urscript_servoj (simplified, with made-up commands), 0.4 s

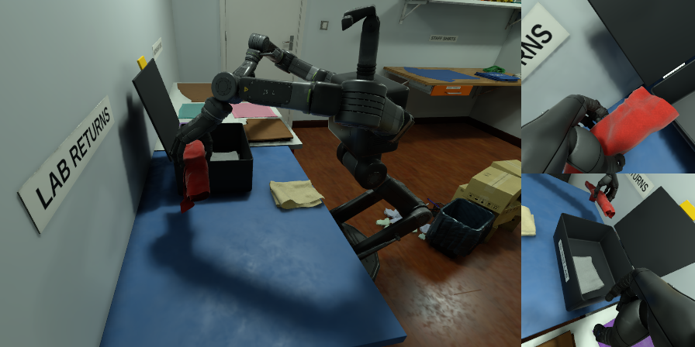R joints 116 64 -81 113 102 -73 8, 459 -211 242, 0 0 -100, 71 70 0, 24, tips 15 20 124, 15 74 126, 7 43 74, -10 40 66, -22 39 60. L joints 128 37 -117 75 93 -60 39, 662 253 200, -4 0 -100, -100 -3 4, 53, tips 16 -15 125, 21 -83 125, 4 -82 125, -13 -82 122, -28 -79 109. Torso joints 189. Base. Camera 621 927 577, -18 -83 -53, -98 18 5
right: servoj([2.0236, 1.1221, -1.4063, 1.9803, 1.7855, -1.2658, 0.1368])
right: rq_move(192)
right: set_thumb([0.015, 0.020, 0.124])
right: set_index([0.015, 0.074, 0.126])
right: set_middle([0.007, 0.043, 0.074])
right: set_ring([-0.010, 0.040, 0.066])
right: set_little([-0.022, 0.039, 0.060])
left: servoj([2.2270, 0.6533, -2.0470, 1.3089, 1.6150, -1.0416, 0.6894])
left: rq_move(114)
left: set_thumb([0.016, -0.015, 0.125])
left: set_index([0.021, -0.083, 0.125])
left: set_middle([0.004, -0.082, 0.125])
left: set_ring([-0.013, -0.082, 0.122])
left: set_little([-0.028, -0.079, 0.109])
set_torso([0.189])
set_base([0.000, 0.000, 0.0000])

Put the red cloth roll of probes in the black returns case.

right: servoj([2.0208, 1.1227, -1.4079, 1.9810, 1.7840, -1.2631, 0.1363])
right: set_index([0.015, 0.073, 0.126])
right: set_ring([-0.010, 0.040, 0.065])
right: set_little([-0.021, 0.039, 0.059])
left: servoj([2.2352, 0.5856, -2.0322, 1.3385, 1.6209, -1.0663, 0.7639])
left: rq_move(154)
left: set_thumb([0.017, -0.036, 0.120])
left: set_index([0.021, -0.070, 0.124])
left: set_middle([0.004, -0.077, 0.125])
left: set_ring([-0.013, -0.079, 0.121])
set_torso([0.190])
set_base([0.000, 0.000, 0.0002])
